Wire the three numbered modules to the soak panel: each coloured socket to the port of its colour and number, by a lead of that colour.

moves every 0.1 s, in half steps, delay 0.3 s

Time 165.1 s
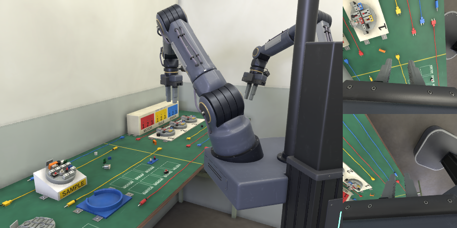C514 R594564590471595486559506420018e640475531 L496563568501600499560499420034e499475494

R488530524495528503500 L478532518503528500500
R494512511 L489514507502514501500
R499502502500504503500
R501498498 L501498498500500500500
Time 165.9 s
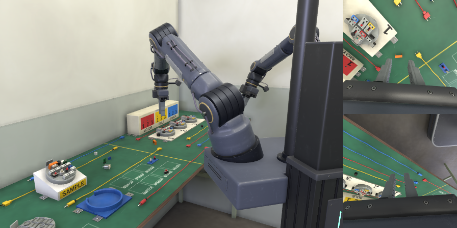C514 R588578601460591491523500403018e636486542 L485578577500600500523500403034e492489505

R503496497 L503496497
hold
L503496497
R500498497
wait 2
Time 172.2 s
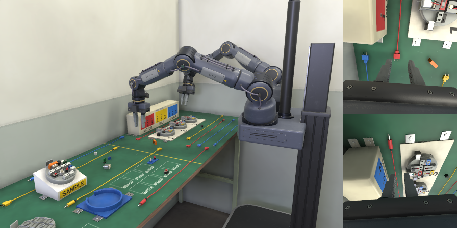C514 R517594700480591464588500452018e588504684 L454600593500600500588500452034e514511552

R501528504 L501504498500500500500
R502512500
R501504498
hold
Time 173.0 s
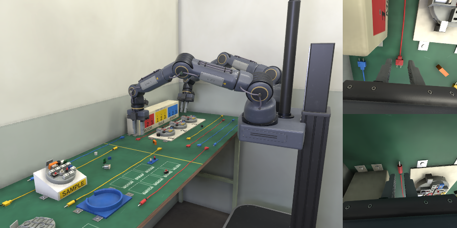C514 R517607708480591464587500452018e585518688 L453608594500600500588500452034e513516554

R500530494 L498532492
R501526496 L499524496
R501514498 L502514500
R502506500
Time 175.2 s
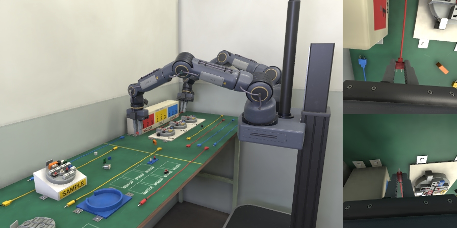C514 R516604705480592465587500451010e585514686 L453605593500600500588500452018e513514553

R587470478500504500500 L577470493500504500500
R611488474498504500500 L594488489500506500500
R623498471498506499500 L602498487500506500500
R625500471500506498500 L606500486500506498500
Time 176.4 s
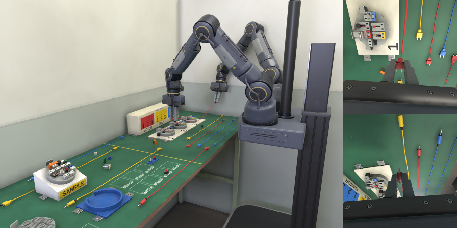C514 R573588691476591467582501443010e626473679 L502588588499600500582500443018e536477540

R506500509500500500500 L504476509 B500500500
L500440510500498502500
hold
R504502509
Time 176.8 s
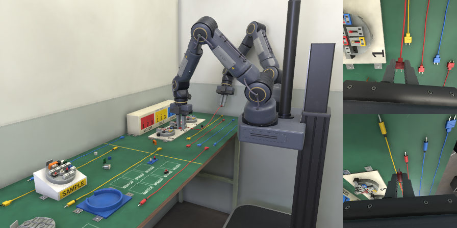C514 R580592687477591466583500444010e628474680 L509601585501600500582500442018e532480543

hold
R500500498500500500500
R498500492
R494500485
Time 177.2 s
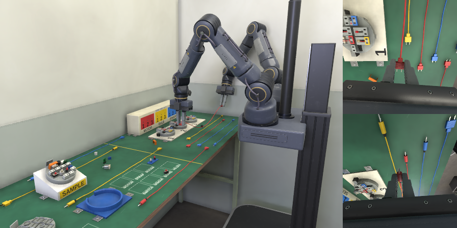C514 R580592687477591466583500445010e628474680 L509594586500600500582500443018e536477541

R494498483
hold
hold
hold
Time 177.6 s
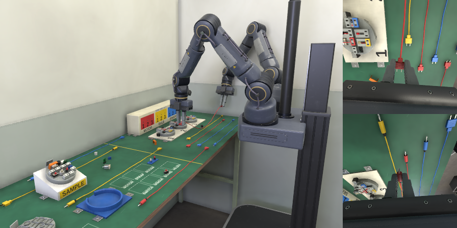C514 R580593686477591466583500445010e627474679 L509594587500600500582500443018e536477541

hold
R492498492500498500500 L499500486500498500500
R480498484500496500500 L497498470500496500500
R463498474500492500500 L495498446500492500500
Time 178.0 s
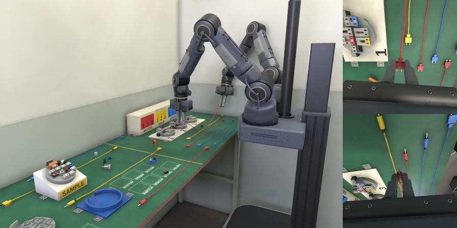C514 R579593685477591466583500445010e627473679 L509594586500600500582500443018e536477540

R449498467500488500500 L492496428500488500500
R441498461502486500500 L490498418500486500500
R437500460502488500500 L489498414500484500500
R439506464500488500500 L489504416500486500500
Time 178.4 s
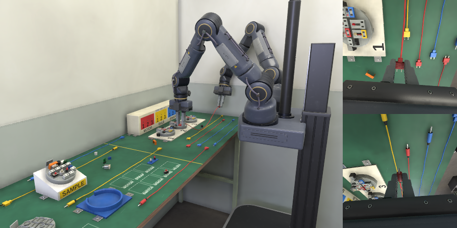C514 R576592683478591465584500446010e624474679 L509594582500600500583500445018e537476537

R449516469500488500500 L490514426500488500500
R468538479 L493538448498492500500
R485558491500496502500 L496558466498494500500
R497570503 L498568482
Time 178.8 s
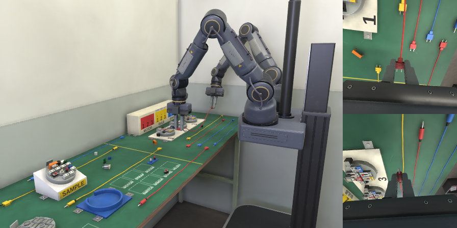C514 R561593674482591464590500456010e614476677 L506594562500600500589500455018e540474527

R501570506 L498568490
R505556503 L499556496
R505540503 L500540498
R502524501 L501524498
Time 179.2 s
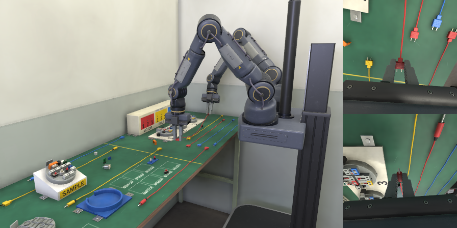C514 R556605671484591463592500460010e605484681 L504606554500600500592500460018e534480527

R502512500 L502512500
L502504500
hold
hold
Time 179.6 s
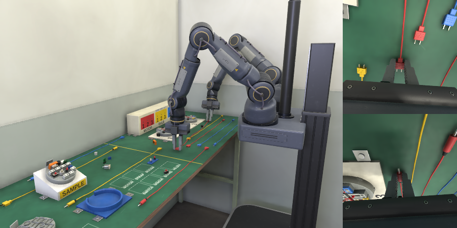C514 R556614672483591463592500460010e602491686 L504615553500600500591500460018e528486530

R500498500500500500512 L502500500500500500512
hold
hold
hold
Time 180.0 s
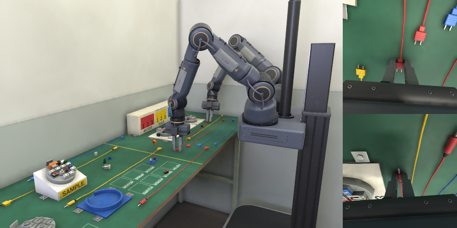C514 R556615672483591463592500460010e602492686 L504616553500600500591500460018e528486530

L496500501
hold
L500498500
R502492500 L502492500
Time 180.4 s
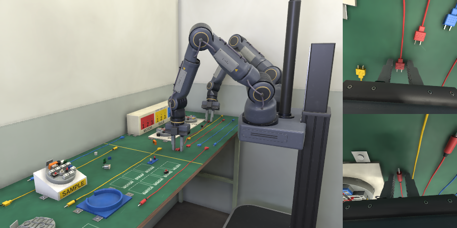C514 R556615672483591463592500460022e601492686 L504616553500600500591500459029e528486530

R502484500503500497500 L502484500497500503500
R502480500513500493500 L503480497489500505500
R501482498522500490500 L501480498480500509500
R501486498532500486500 L500484498468500514500
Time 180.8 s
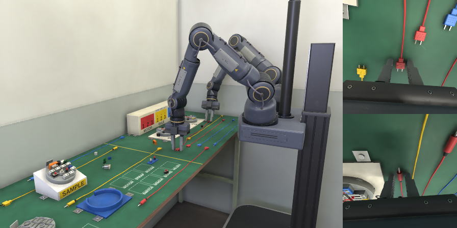C514 R556614672484592463591500460022e602491685 L504615553500600499591500460030e528486530

R504492499539500482500 L502488500461500516500
R502494500545500481500 L502488500455500519500
R500494500545500481500 L500488498456500521500
R502492500545500481500 L500488498456500521500
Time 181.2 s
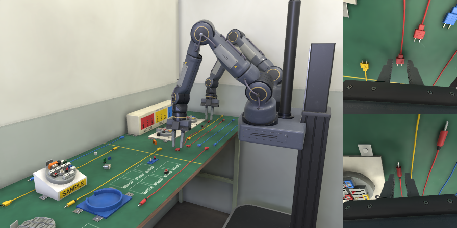C514 R556611672492598481591500460022e596484674 L504611553492598481591500460030e531482542

R502490500545500481500 L500488498455500519500
R502488500545500481500 L501486498457500519500
R500490500541500484500 L502486500461500518500
R500492500530500488500 L502490501472500513500
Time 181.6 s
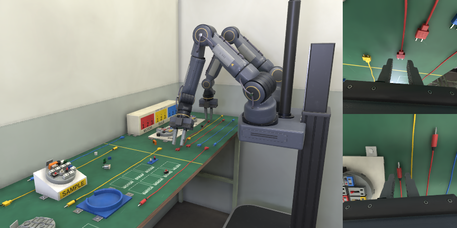C514 R556609672507599514591500459022e582481645 L504609553478584451591500460030e537484570

R502494500520500491500 L502492501482500509500
R502496500 L502496500491500504500
L502498500496500501500
hold
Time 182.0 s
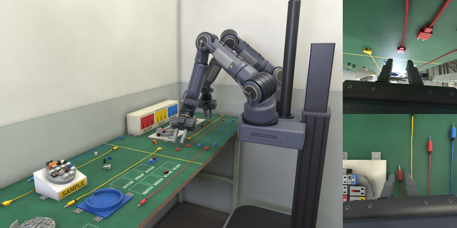C514 R556607672517590539591500459022e574488617 L504607553469566432591500459030e542492587

hold
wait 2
R502510500502498500500 L503512497
R502522500 L503524495502498500500
R501530498 L501532496
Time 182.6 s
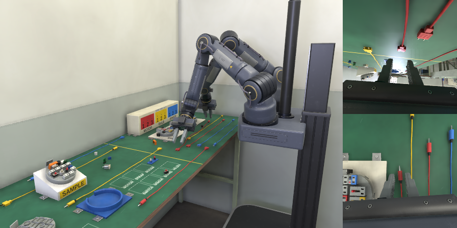C514 R556607672518589541591500459022e574490613 L504606553469564430591500459030e543493590

R502532500 L501532498
R502524500 L504524499
R502516500 L504516499
hold
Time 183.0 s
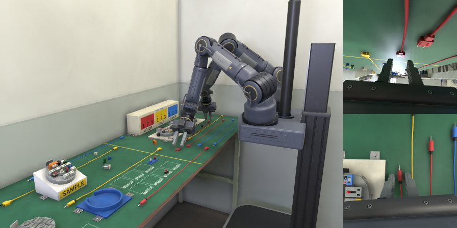C514 R556611672518589542592500460022e571494612 L504611552470565430592500460030e541497591

L502506500
R502504500500500500479 L502506500501500498471
hold
L502506500502500500500
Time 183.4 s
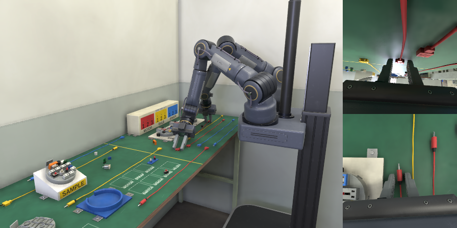C514 R556615672518589542592500460022e569496612 L504614552469564430592500460029e540500593

L504506499
hold
hold
hold
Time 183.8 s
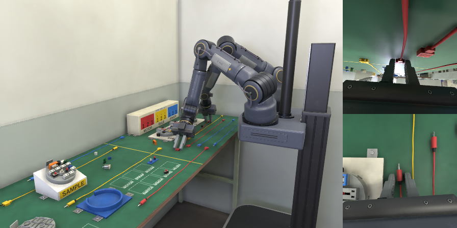C514 R556615672518589542592500460021e569497612 L504614552469564430592500460020e540500593

hold
R504490499 L502492500
R501470498 L502472501
R501440496e532452502 L505440503
R500418494 L506418509
R496406499500494500500 L508414525507494502500
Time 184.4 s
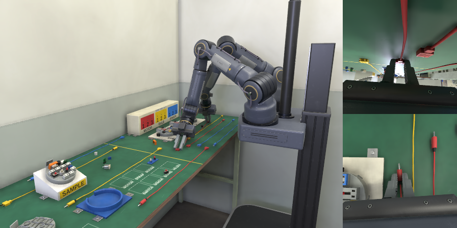C514 R556614672518589542592500460010e570496612 L504614552470564430592500460018e540500592

R489400507500486500500 L513418544514488505500
R485402522500476500500 L518434574525480508500
R478402536502466500500 L521446602538472513500
R476406543502458500500 L523458618545468516500
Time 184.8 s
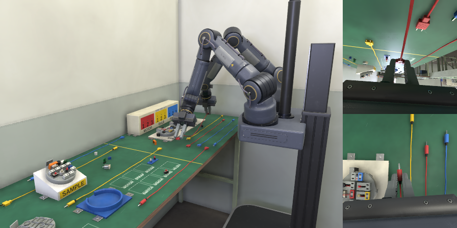C514 R555598671517589542592500462010e579484612 L505598555470566431592502462018e546486584

R474404544500456500500 L525460628548466517500
R474406544500456500500 L526460630549466517500
R472406546502454500500 L524460630549466517500
R472410544502454500500 L522464631549464517500
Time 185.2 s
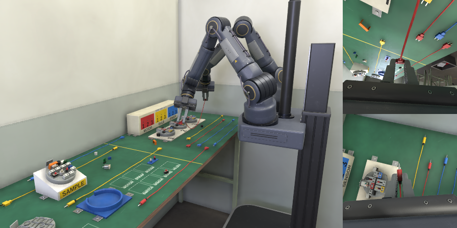C514 R551577678506589545599500485010e593471618 L509586575476580445597518483018e553474576

R472416544500456500500 L522470631551464516500
R471428542500454500500 L521482633551466516500
R472440544500452500500 L522494637552464518500
R472452544500452500500 L522506639554464518500
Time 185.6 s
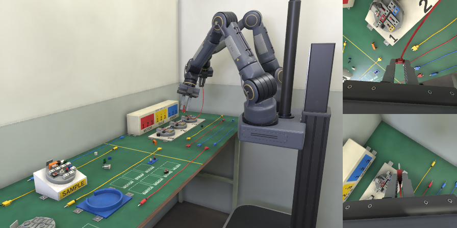C514 R545559687493589545599500516010e608462630 L513578601476592468595529513018e560470573

R472458544500452502500 L520510637554464518500
R471458542502452501500 L519510635554464518500
R473458540502452500500 L518512631552464518500
R476462537500454500500 L516516624550466519500
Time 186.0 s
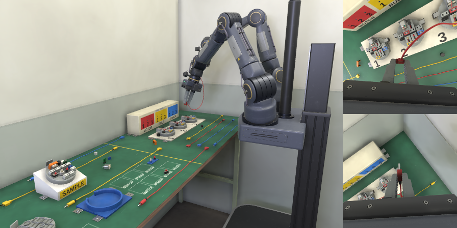C514 R538543698476589539585500553010e617460643 L518576634468595500580527554018e567471581

R479468532500460500500 L514524608543470516500
R484476520500472502500 L510542574530480511500
R490486509500484502500 L504562540518488508500
R496492501500492500500 L499576515
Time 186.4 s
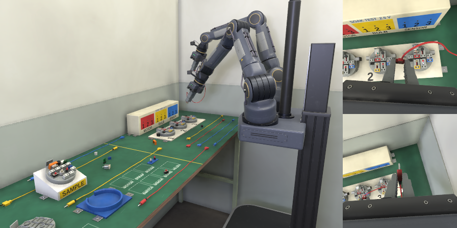C514 R532534707464589528561500579010e619462653 L522579663452585524559510580018e582479597

R500496498 L498578500
L499562496
L501538496
L501516496
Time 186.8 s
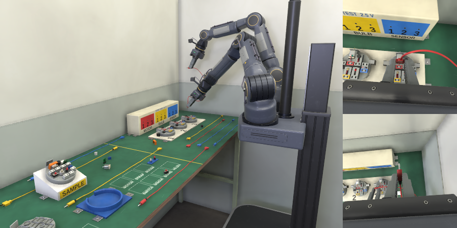C514 R529531711460589522549500587010e619463657 L524591675445577531549500587018e593494610

hold
hold
hold
hold
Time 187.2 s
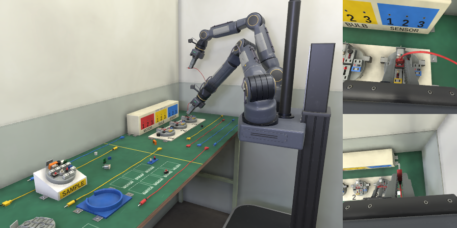C514 R529531711460589522549500587010e619463657 L524601675445577532549500587018e594501614

hold
hold
R499498496 L499500496
hold
R501498496
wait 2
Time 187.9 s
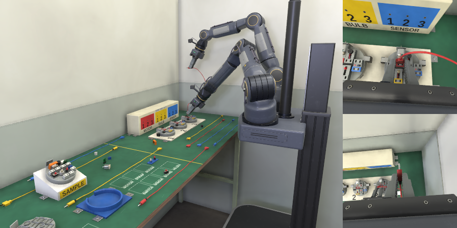C514 R529531711460589522549500587010e619463657 L524601675445577531549500587018e594501614

L504502499502500501500
L504506501
L504510501502498500500
L504512501
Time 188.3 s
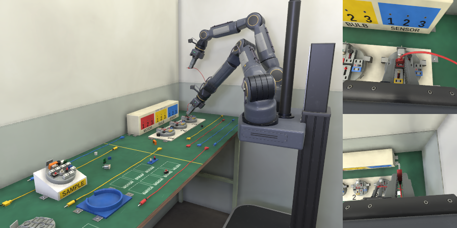C514 R529531711460589522549500587010e619463657 L524601675445577531549500587018e594501614

L501514498
L501512498
L501512498
L501512498
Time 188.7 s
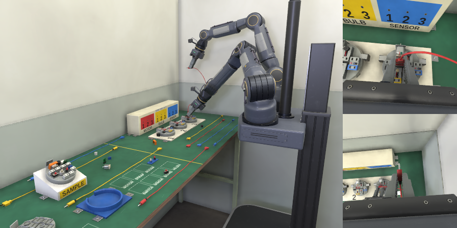C514 R529531711460589522549500587010e619463657 L524604675444577532549499587018e595503616

L501510498
hold
hold
L503514497
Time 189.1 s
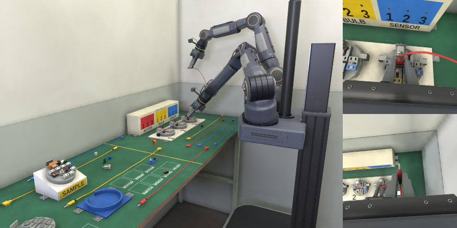C514 R529531710460589522549500587010e618463657 L524605675444576532549499587018e596505616

L503520497
L503520497
hold
L503506497
L501496498
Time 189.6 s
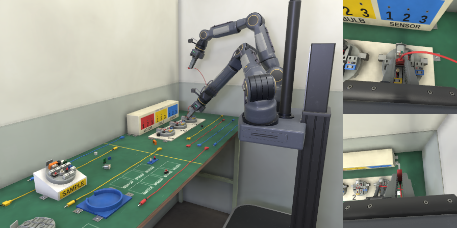C514 R529531710460589522549500587010e618463657 L524606675443576532548499587018e597506617

L501494498
hold
hold
hold
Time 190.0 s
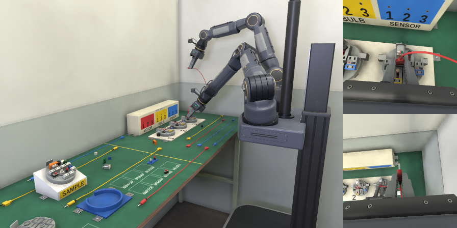C514 R529531711460589522549500587010e618463657 L524606675444577532549499587018e596506617

L501494498500500500512
hold
hold
hold
L503496495
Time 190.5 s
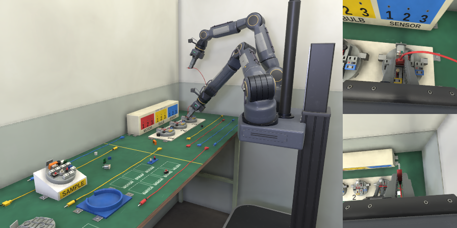C514 R529531711460589522549500587010e619463657 L524606675445577532549499587018e595505616

L508490492
L519480487
L534462479
L544448470500500500494
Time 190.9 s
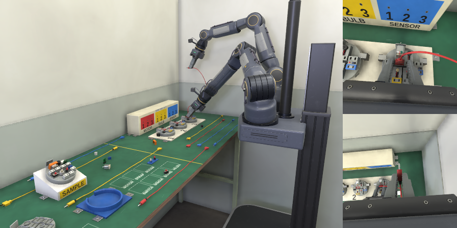C514 R529531710460589522549500587010e619463657 L524605675445577532549499587030e595504616

L546442462498502500500
L537448452491506498500
L515460428480514495500
R499500494 L491476405469522491500
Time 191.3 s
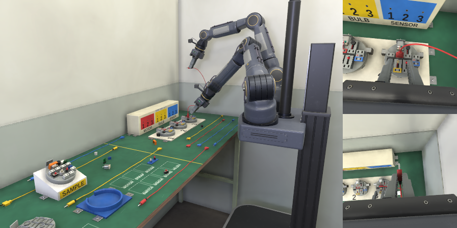C514 R529531711460589522549500587010e619463657 L531597671445577532549499587030e602497612

R492506483 L470486386460528489500
R484516469 L459492376455534486500
R470532446 L455494369453536485500
R456546422 L453492367452536487500
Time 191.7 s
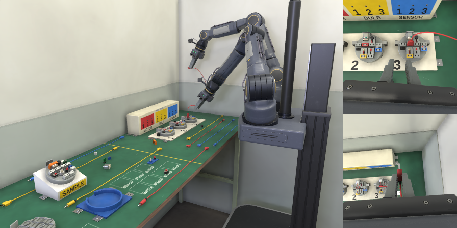C514 R529531710460589522549500587010e618463657 L535589656450583526558509581024e597482601

R449556410 L453492369452534487500
R445560404 L453492367452534487500
R442562401 L452490366452534487500
R440562399 L452490366452536487500
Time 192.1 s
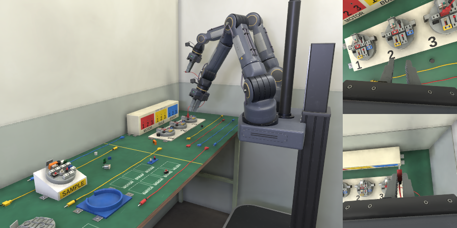C514 R522538700460589522549500587010e614464654 L525587629463593507578527557024e573471584

R442564399 L453490367452536487500
R443562403 L451488370452534487500
R442562401500500500500 L451486368450534488500
R442562401 L451486368452536487500
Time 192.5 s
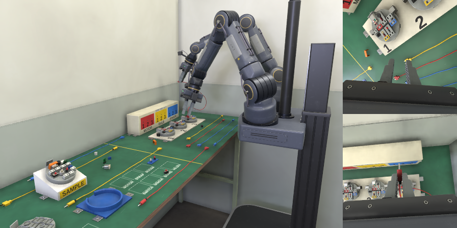C514 R510552679460589523549500587010e601467645 L515585601471594482592533523024e560469572

R445562402 L449486370452536487500
R443560405 L450484374452534489500
R444560407 L452484382454534489500
R446564408 L456484387456532490500
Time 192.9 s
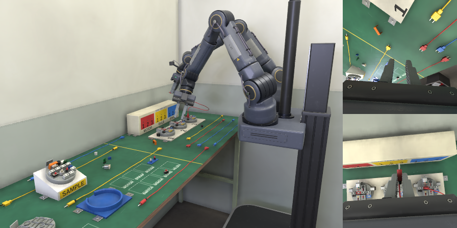C514 R497566657460589523549500587010e587474632 L504583572472586457596525487024e554469565

R455564427 L467488417468524494500
R465566449 L479492448478516495500e491510513
R475564475 L492494475
R484562496 L499496494496502501500
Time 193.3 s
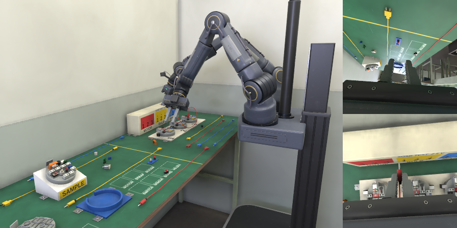C514 R484580637460589523549499587010e575487619 L493580546465570438590507458024e549471563

R493546504
R495530503
R500514502
R502502501
